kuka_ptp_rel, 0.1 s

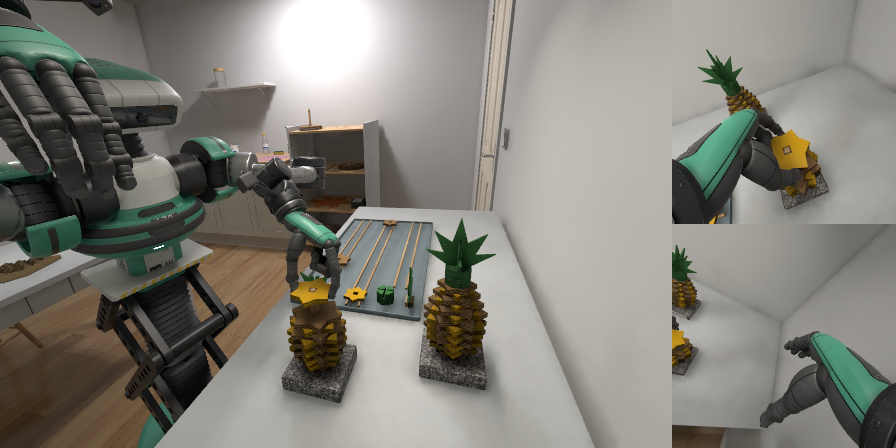R joints 120 47 -69 83 -101 99 -147, 548 -249 429, 0 0 -100, 100 0 0, 96, tips 15 -12 123, 21 106 124, 4 106 125, -13 107 122, -28 104 102. L joints 90 31 -77 100 50 -75 93, 583 -5 182, 12 -38 -92, -96 -26 -2, 34, tips 15 -14 125, 15 -81 126, 6 -45 63, -10 -42 56, -22 -41 51. Torso joints 251. Base. Camera 887 -351 468, -54 76 -35, 83 56 -7

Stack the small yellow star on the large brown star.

L: PTP_REL {A1 -0.68, A2 0.03, A3 -0.32, A4 0.07, A5 -0.77, A6 0.46, A7 0.32}
L: GRIP(18.8)
